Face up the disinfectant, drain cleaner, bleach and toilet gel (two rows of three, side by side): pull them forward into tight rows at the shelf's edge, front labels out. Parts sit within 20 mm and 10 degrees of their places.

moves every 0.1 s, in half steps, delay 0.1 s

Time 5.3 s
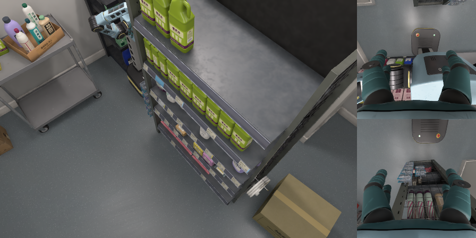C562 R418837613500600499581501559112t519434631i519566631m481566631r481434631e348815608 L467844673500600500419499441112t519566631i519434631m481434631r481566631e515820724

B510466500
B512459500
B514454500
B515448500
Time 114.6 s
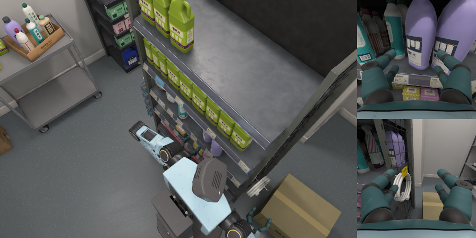C562 R604887302559500581581500441080t519451631i519548631m481549632r481452631e584826215 L513885413570500572572500430078t519547631i519453632m481453631r481548631e434832409

R534506464500454500500t500499500i500501500r500499500
R532504465500454500500
R532500465500454500500
R528500468500458500500
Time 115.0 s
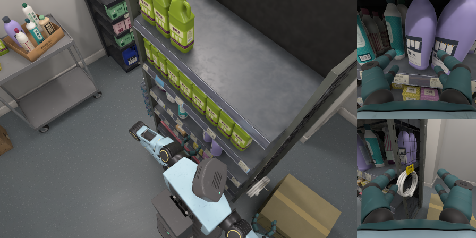C562 R609888296536500593593501464082t519451631i519549631m481549631r481451631e595817219 L513885413570500572572500430078t519547631i519453632m481453631r481548631e434832409

R526500470500462500500
R522500477500468500500
R517500482500476498500
R510500488500484498500
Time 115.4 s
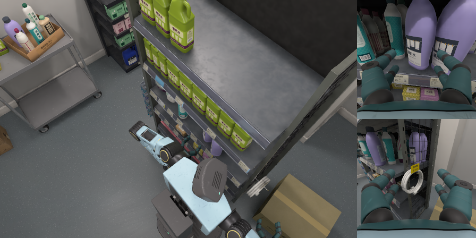C562 R612888292515500599599501485082t519451631i519549631m481549631r481451631e598813221 L513885413570500572572500430078t519547631i519453632m481453631r481548631e434832409

R505500493
R502500498500496500500
hold
hold
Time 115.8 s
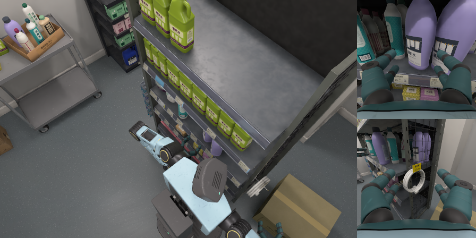C562 R613888291510500600600500490082t519451631i519549631m481549631r481451631e598814221 L513885413570500572572500430078t519547631i519453632m481453631r481548631e434832409

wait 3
R498498500 L498502500
hold
hold
R498498502
hold
hold
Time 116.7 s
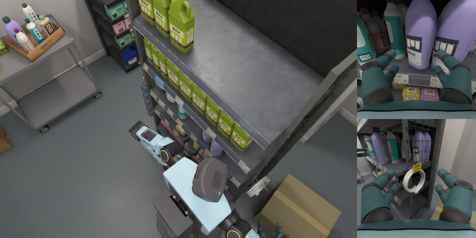C562 R613888291510500600600500490082t519451631i519549631m481549631r481451631e598813221 L513886413570500572572500430078t519547631i519453632m481453631r481548631e434832409

hold
B500501500
B500508500
B500519500
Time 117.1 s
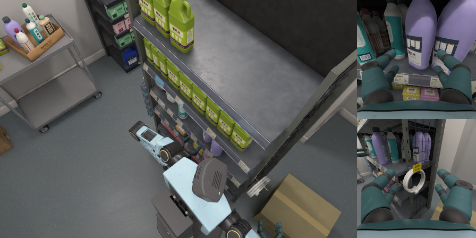C562 R613888291510500600600500490082t519451631i519549631m481549631r481451631e598813221 L513886413570500572572500430078t519547631i519453632m481453631r481548631e434832409

L495502505 B500532500
B501543500
B501552501
B501558501
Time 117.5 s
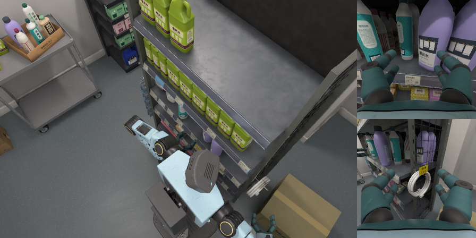C562 R604888303510500600600500490082t519451631i519549631m481549631r481451631e591813231 L504886425570500572572500430078t519547631i519453632m481453631r481548631e427832419

B500562500
B501564500
B501564500
B501562501
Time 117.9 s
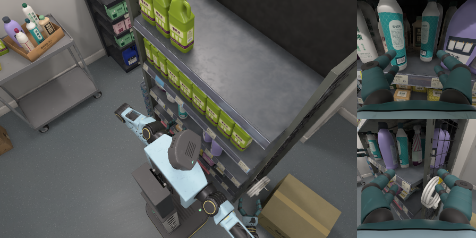C562 R587888324509500600600500491082t519451631i519549631m481549631r481451631e575813251 L487886446570500572572500430078t519547631i519453632m481453631r481548631e411832440

R500500500 B500556501
B500548500
B500539500
B500528500
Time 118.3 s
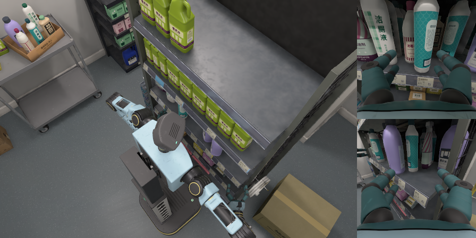C562 R573887343509500600600500491082t519451631i519549631m481549631r481451631e560813271 L473886465570500572572500430078t519547631i519453632m481453631r481548631e396832459

B500515500
hold
hold
hold
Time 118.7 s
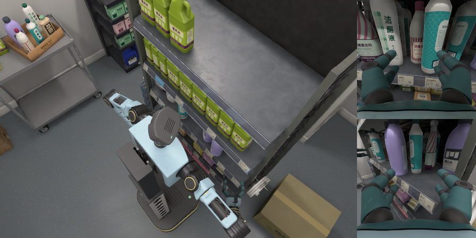C562 R570887347509500600600500491082t519451631i519549631m481549631r481451631e555813277 L470886469570500572572500430078t519547631i519453632m481453631r481548631e391832465

hold
hold
R499498525
R503500546
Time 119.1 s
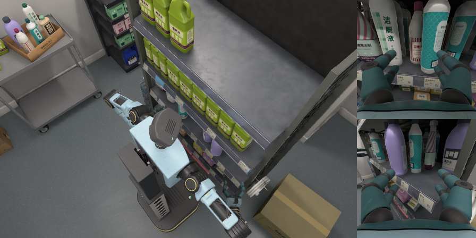C562 R570888347509500600600500491082t519451631i519549631m481549631r481451631e555813277 L470886469570500572572500430078t519547631i519453632m481453631r481548631e391832465

R508500578
R510500600
R511498620
R512496626
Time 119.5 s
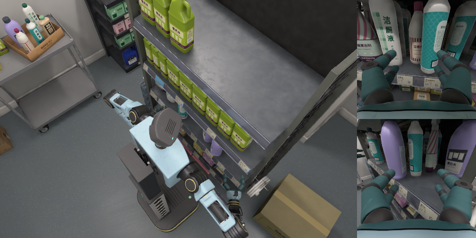C562 R571888359509499600600500491082t519451631i519549631m481549631r481451631e553818275 L470886468570500572572500430078t519547631i519453632m481453631r481548631e391832465

R511496620
R512498606
R510498586
R507498566498502500500
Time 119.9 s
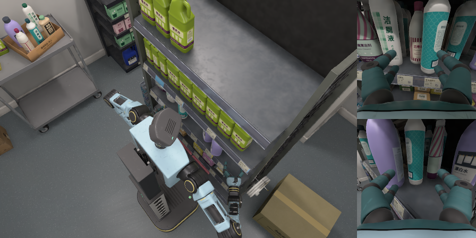C562 R573888378509499600600500491082t519451631i519549631m481549631r481451631e548830276 L470886469570500572572500430078t519547631i519453632m481453631r481548631e391832465

R503498542
hold
hold
hold
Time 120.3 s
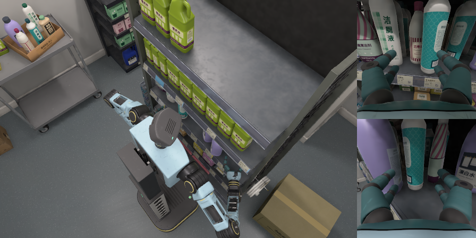C562 R574887385510500600599500490082t519451631i519549631m481549631r481451631e547835278 L470886469570500572572500430078t519547631i519453632m481453631r481548631e391832465

hold
hold
hold
R500502498
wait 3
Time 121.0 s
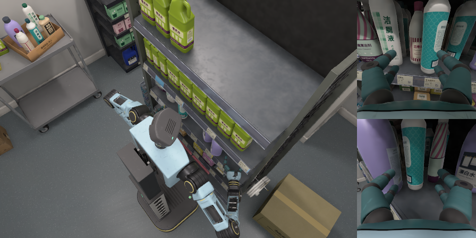C562 R574888385510500599599500490082t519451631i519549631m481549631r481451631e547835278 L470886469570500572572500430078t519547631i519453632m481453631r481548631e391832465

R503500514
R506500529
R509500553500498500500
R513498571
R512498587
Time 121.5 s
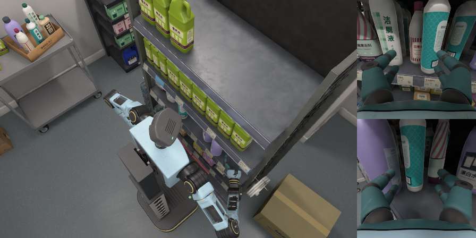C562 R575888388510500600600500490082t519451631i519549631m481549631r481451631e547838280 L470886469570500572572500430078t519547631i519453632m481453631r481548631e391832465

R509498594
R504498591
R502498579
R501500563498502498500
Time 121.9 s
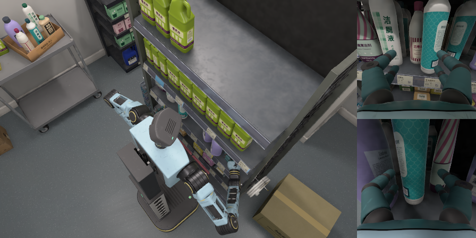C562 R577888403509499600600500491082t519451631i519549631m481549631r481451631e548847288 L470886469570500572572500430078t519547631i519453632m481453631r481548631e391832465

R500500547
R498498529
R499498515
hold
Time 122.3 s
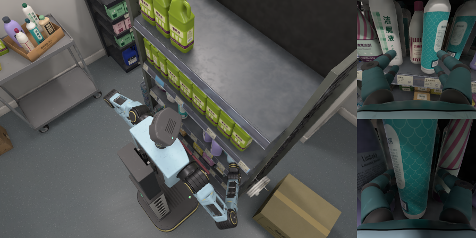C562 R577888412510500600600500490082t519451631i519549631m481549631r481451631e549851293 L470886469570500572572500430078t519547631i519453632m481453631r481548631e391832465

Rt500506500i500494500m500493501r500506500
Rt500512500i500488500m500487501r500512500
Rt500512500m500487500r500512500
Rt500502500i500488500m500489500r500506500
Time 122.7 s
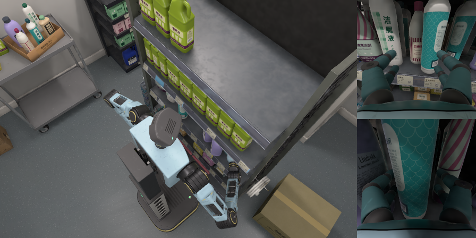C562 R577888412510500599599500490072t519456631i519545631m481544631r481455631e549852294 L470886469570500572572500430078t519547631i519453632m481453631r481548631e391832465

Rt500501500i500498500m500498500r500501500
Rt500508499i500488499m500489499r500514499
Rt500520497i500475494m500476494r500529495
Rt500526494i500465489m500466489r500539489
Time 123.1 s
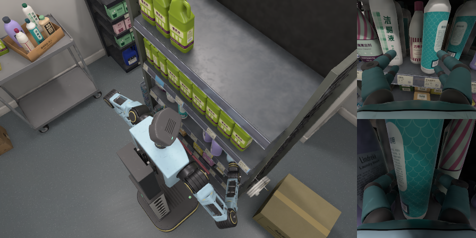C562 R577888412510500600600500490059t519460631i519536631m481535631r481460631e549852294 L470886469570500572572500430078t519547631i519453632m481453631r481548631e391832465

R500498498t500523495r500536490
R500494498m500468490
R500490498
hold
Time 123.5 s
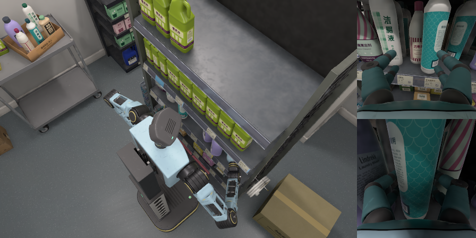C562 R577888412510501599599500490054t519463630i519534631m481533631r481463631e549852294 L470886469570500572572500430078t519547631i519453632m481453631r481548631e391832465

R500490498
R498492498
hold
hold
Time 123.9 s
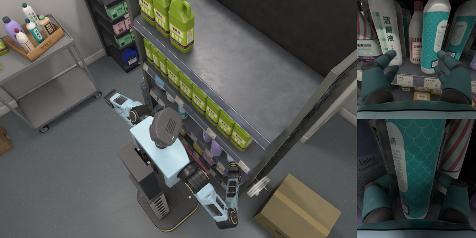C562 R577887412510501599599500490054t519463630i519534631m481533631r481463631e549851293 L470886469570500572572500430078t519547631i519453632m481453631r481548631e391832465

hold
hold
Re515488501
Re525480503
R499496494e529474502
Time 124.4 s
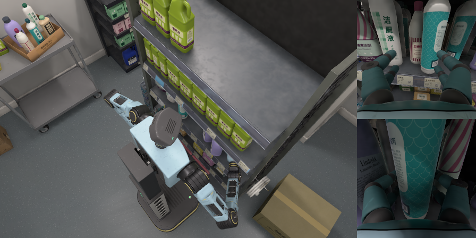C562 R577887412510500600600500490054t519463630i519534631m481533631r481463631e550851293 L470886469570500572572500430078t519547631i519453632m481453631r481548631e391832465

R498496480
R496496460
R483496436500502500500
R468494417500504500500
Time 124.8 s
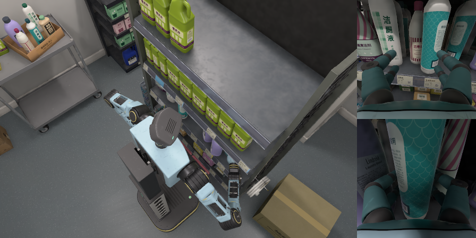C562 R577887409510500599599500490054t519463630i519534631m481533631r481463631e553847292 L470886469570500572572500430078t519547631i519453632m481453631r481548631e391832465

R443494403
R423494402502506500500
R398496411502508500500
R383496428502508500500
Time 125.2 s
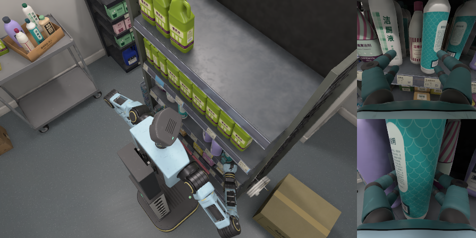C562 R568886394513501599599500487054t518463630i519534631m481533631r481463631e549839282 L470886469570500572572500430078t519547631i519453632m481453631r481548631e391832465

R368496456500508500500
R362496486500510500500
R364496522500510500500
R372496553500510500500
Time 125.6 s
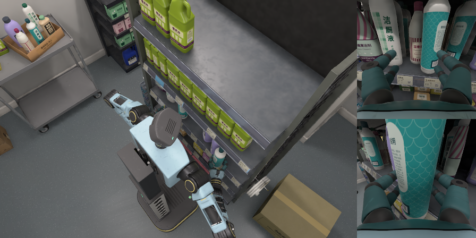C562 R548886387519501598598500481054t518463630i519534631m481533631r481463631e542836275 L470886469570500572572500430078t519547631i519453632m481453631r481548631e391832465

R388496580502508500500
R403496602500508500500
R418496617500506500500
R426496626500506502500
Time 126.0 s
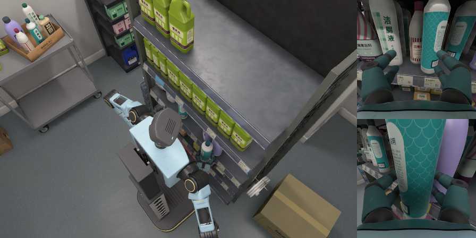C562 R531887400525500597597499475054t518463630i519534631m481533631r481463631e526849278 L470886469570500572572500430078t519547631i519453632m481453631r481548631e391832465

R435496630500506502500
R442494633500506502500
R450494635500506500500
R459494637500506500500
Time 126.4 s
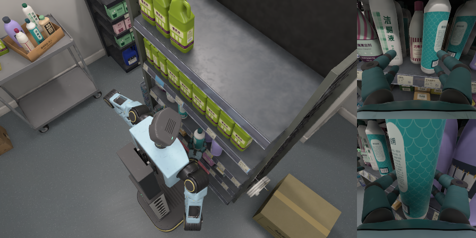C562 R521887420529500596596500471054t518463630i519534631m481533631r481463631e507864292 L470886469570500572572500430078t519547631i519453632m481453631r481548631e391832465

R471494635500506500500
R479494627498506502500
R486496609498504502500
R490496592
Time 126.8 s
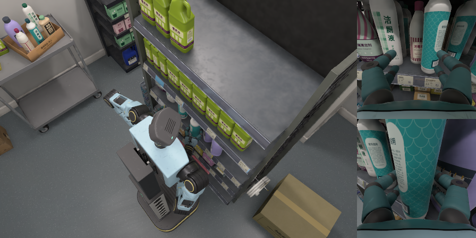C562 R517887442533500594594499467054t518463630i519534631m481533631r481463631e494870313 L470886469570500572572500430078t519547631i519453632m481453631r481548631e391832465

R494496571500502500500
R496496552
R496502531
R497508515t500516497i500476494m500477494r500525494
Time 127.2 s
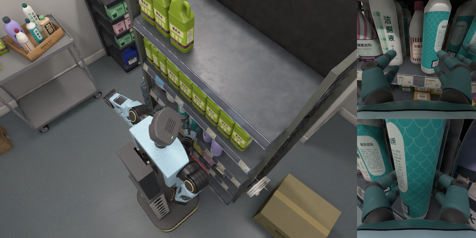C562 R516887453535500594594499465054t518463630i519534631m481533631r481463631e491872326 L470886469570500572572500430078t519547631i519453632m481453631r481548631e391832465

Rt500505499i500493499m500493499r500508499
R500504498t500499500i500501500m500501500r500499500
Rt500497500i500503500m500503500r500497500
Rt500495500i500506500m500506500r500495500
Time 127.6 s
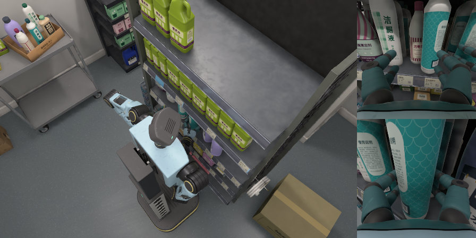C562 R516888455535500594594499465058t518461630i519536631m481535631r481461631e491872328 L470886469570500572572500430078t519547631i519453632m481453631r481548631e391832465

Rt500488500i500514500m500515500r500488500
R502500498t500488500i500512500m500513500r500487499
Rt500494501i500508500m500509500r500494500
Rt500500501m500503500r500499500
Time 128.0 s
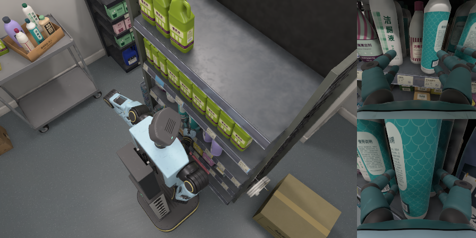C562 R516888455535500594594500465081t518450631i519547631m481547631r481450631e491872328 L470886469570500572572500430078t519547631i519453632m481453631r481548631e391832465

Rt500503500r500503500
Rt500502500
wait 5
R502498498
hold
hold
R499498496
R492498483
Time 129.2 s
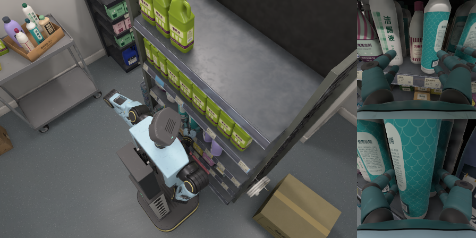C562 R516888455535500594594500465080t518452631i519548631m481549631r481452631e491872328 L470886469570500572572500430078t519547631i519453632m481453631r481548631e391832465

R487500466500498502500
R481500439
R480500412500496500500
R489498388500494500500
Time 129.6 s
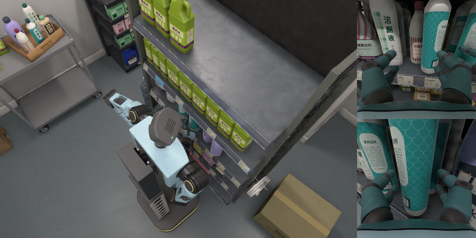C562 R514888450534500594594500466080t518452631i519548631m481549631r481452631e491871324 L470886469570500572572500430078t519547631i519453632m481453631r481548631e391832465

R502496373500494500500t500499500i500501500m500501500r500499500
R517494364502494500500
R531490361502494500500t500497500i500503500m500502500r500497500
R541486361502494500500m500502500
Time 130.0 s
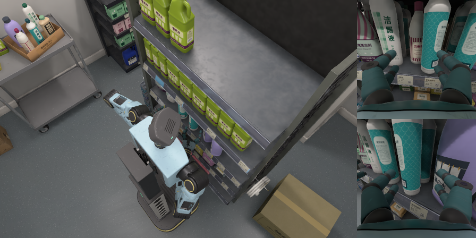C562 R514888431531501595595500469081t518451631i519548631m481549631r481452631e495868305 L470886469570500572572500430078t519547631i519453632m481453631r481548631e391832465

R549482363502494500500t500497500i500504500m500504500r500496500
R559482369502494500500t500498500m500503500
R570482375502494500500t500497500i500503500m500503500r500497500
R586484390502494500500m500502500
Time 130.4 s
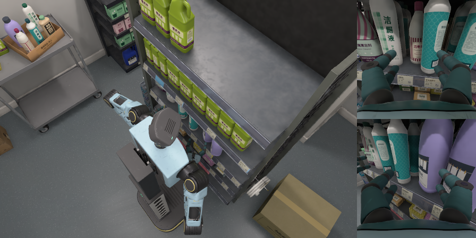C562 R520885409527501596596500473088t518448631i519552631m481552631r481448631e509858285 L470886469570500572572500430078t519547631i519453632m481453631r481548631e391832465

R599488406502492500500
R603492426502492500500i500501500r500499500
R601496444502492500500
R586498460502494500500
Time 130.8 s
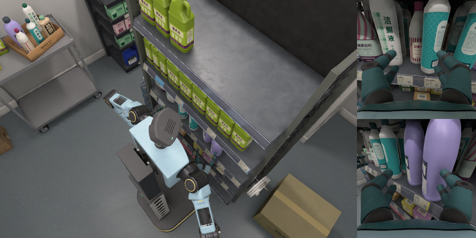C562 R534884393522501597597500478091t518446631i519553631m481553631r481447631e529844274 L470886469570500572572500430078t519547631i519453632m481453631r481548631e391832465

R568498472502496498500
R543498483
R523498491
R509500496500500500500
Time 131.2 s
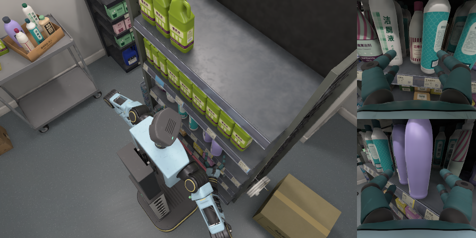C562 R546883388519500598598500481092t518446631i519554631m481554631r481446631e540836274 L470886469570500572572500430078t519547631i519453632m481453631r481548631e391832465

hold
hold
hold
R505500524
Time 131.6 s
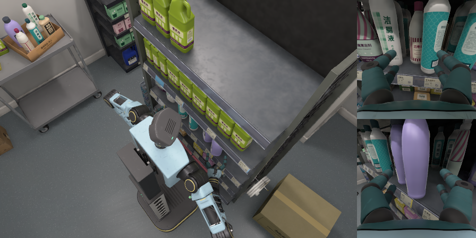C562 R547883387519500598598500481092t518446631i519554631m481554631r481446631e541835274 L470886469570500572572500430078t519547631i519453632m481453631r481548631e391832465

R510500549
R516500578
R518500598
R519498600
